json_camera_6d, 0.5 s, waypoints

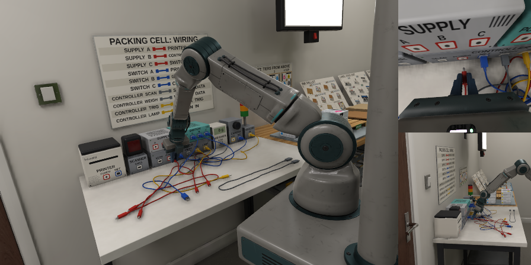R -116 123 1099, -14 77 62, 85 -22 47, 11. Base. Camera 415, -10 -96 -25
{"arm": {"position": [-0.116, 0.123, 1.099], "rotation": [-0.499, -0.594, 0.631, 0.854, -0.217, 0.472], "gripper": 0.011}, "base": [0.000, 0.000, 0.000]}

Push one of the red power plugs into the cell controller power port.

{"arm": {"position": [-0.119, 0.124, 1.104], "rotation": [-0.503, -0.594, 0.628, 0.852, -0.217, 0.477], "gripper": 0.001}, "base": [0.000, 0.000, 0.000]}
